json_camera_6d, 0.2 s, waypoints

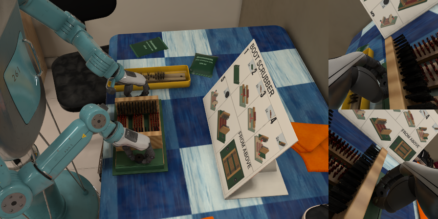R -78 149 1073, 2 68 73, 100 4 -6, 19, tips 15 29 124, 24 63 125, 5 63 125. L -98 -38 1250, 2 69 73, -90 33 -29, 19, tips 15 -30 124, 24 -63 125, 5 -64 124. Base. Camera 1677, -2 -69 -73
{"right": {"position": [-0.078, 0.149, 1.073], "rotation": [0.074, -0.729, 0.681, 0.997, 0.041, -0.064], "gripper": 0.019, "thumb": [0.015, 0.029, 0.124], "index": [0.024, 0.063, 0.125], "middle": [0.005, 0.063, 0.125]}, "left": {"position": [-0.098, -0.038, 1.250], "rotation": [0.441, 0.645, -0.624, -0.898, 0.332, -0.291], "gripper": 0.019, "thumb": [0.015, -0.030, 0.124], "index": [0.024, -0.063, 0.125], "middle": [0.005, -0.064, 0.124]}, "base": [0.000, 0.000, 0.000]}

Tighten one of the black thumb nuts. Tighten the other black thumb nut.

{"right": {"position": [-0.078, 0.149, 1.072], "rotation": [0.396, -0.674, 0.624, 0.918, 0.281, -0.279], "gripper": 0.004, "thumb": [0.019, 0.061, 0.110], "index": [0.021, 0.046, 0.118], "middle": [0.005, 0.046, 0.117]}, "left": {"position": [-0.097, -0.039, 1.250], "rotation": [0.123, 0.719, -0.684, -0.992, 0.102, -0.072], "gripper": 0.004, "thumb": [0.019, -0.064, 0.108], "index": [0.022, -0.045, 0.119], "middle": [0.005, -0.049, 0.118]}, "base": [0.000, 0.000, -0.001]}
